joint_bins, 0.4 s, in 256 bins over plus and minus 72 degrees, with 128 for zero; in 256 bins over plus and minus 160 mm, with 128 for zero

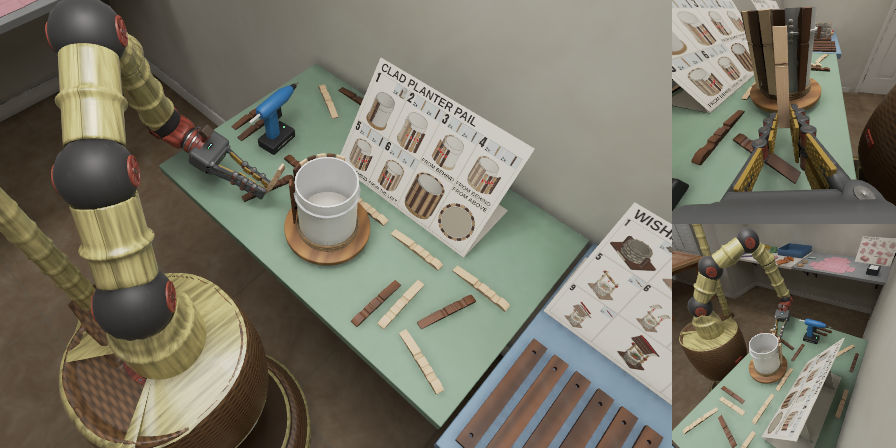R joints -52 32 22 104 -50 82 -17, 423 166 70, 28 -89 -37, -96 -29 -1, 18. Torso joints 126. Base. Camera 23 -472 1001, 40 38 -83, 69 -72 0

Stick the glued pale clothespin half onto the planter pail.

128 133 140 138 105 140 149 30 128 128 128 128
